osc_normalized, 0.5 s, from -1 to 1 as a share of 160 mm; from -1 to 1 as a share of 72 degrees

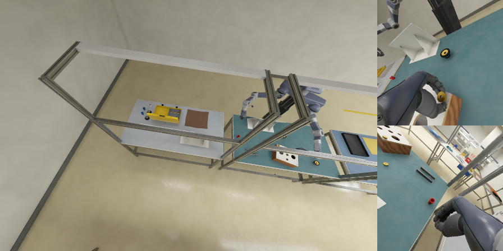R 590 -402 1061, 0 0 -100, 77 64 0, 0, tips 15 43 124, 24 50 125, 6 51 125, -10 41 60, -21 41 55. L 439 470 936, 0 0 -100, 41 91 0, 22, tips 13 -27 125, 24 -64 125, 6 -65 125, -10 -41 56, -22 -41 51. Base. Camera 1860 -453 2566, -39 -26 -88, -65 76 6

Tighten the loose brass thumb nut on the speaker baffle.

[-0.004, 0.005, 0.004, 0.000, 0.000, 0.000, 1.00, 0.000, 0.000, 0.000, 0.000, 0.000, 0.000, 0.000, 0.000, 0.000, 0.000, 0.000, 0.000, 0.000, 0.000, 0.000, 0.000, 0.002, -0.001, 0.001, 0.001, 0.792, 0.43, 0.000, 0.013, 0.000, 0.000, -0.019, -0.001, 0.000, -0.010, -0.001, 0.000, 0.000, 0.000, 0.000, 0.000, 0.000, 0.000, 0.000, 0.000]
